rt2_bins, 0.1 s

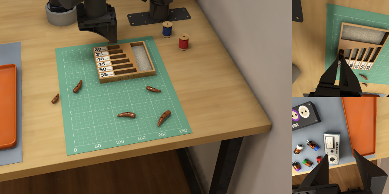R 397 -295 115, -2 0 -100, 6 100 0, 75. L 209 131 47, 0 0 -100, 100 -5 0, 9. Camera 1070 10 684, -68 17 -71, 23 97 1

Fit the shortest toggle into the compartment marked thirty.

0 128 128 128 128 128 128 0 128 129 125 129 128 127 236
